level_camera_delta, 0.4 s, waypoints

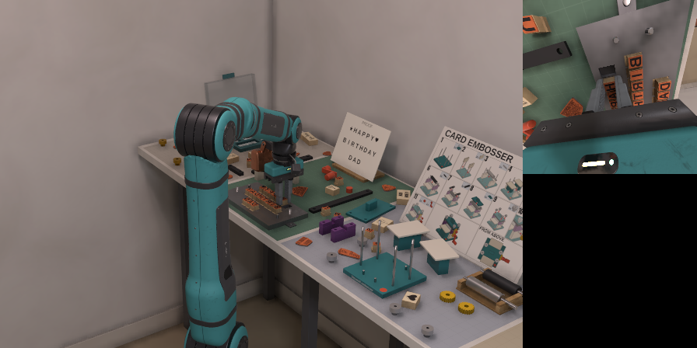R 70 1073 2184, 0 100 0, -82 0 -57, 19. Camera 1904, 0 41 91, 100 0 0

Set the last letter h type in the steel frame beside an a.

R500502500500500500481
